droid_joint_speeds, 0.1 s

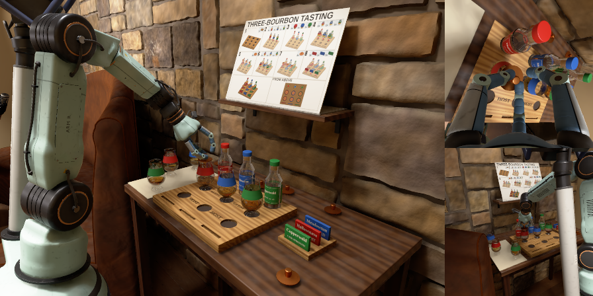R joints -22 -7 120 -49 41 144, 443 58 159, 52 -26 -81, -6 -96 26, 20, tips 0 -16 146, 20 12 147, -13 8 146. Torso joints 157. Base. Camera -148 -772 486, 60 75 -29, 78 -63 -1

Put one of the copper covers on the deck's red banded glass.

[0.00, 0.00, 0.00, 0.00, 0.00, 0.00, 0.87, 0.000, -0.021, 0.012, 0.000, 0.000, 0.000, -0.026, 0.033, 0.023, 0.000, 0.000, 0.000, 0.00]
